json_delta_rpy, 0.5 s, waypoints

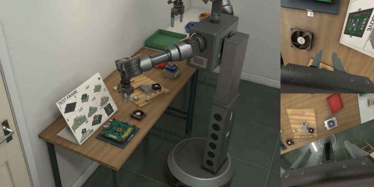R 377 -90 489, 0 0 -100, 0 -100 0, 110. L 426 453 88, 0 0 -100, 100 4 0, 33. Base. Camera -740 1876 1400, 49 -67 -56, -80 -59 1

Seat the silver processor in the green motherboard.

{"right": {"position": {"x": -0.5, "y": -0.1, "z": 0.2}}, "left": {"position": {"x": 19.5, "y": -133.5, "z": -14.4}, "rotation": {"roll": -0.1, "pitch": 0.2, "yaw": -3.8}}}
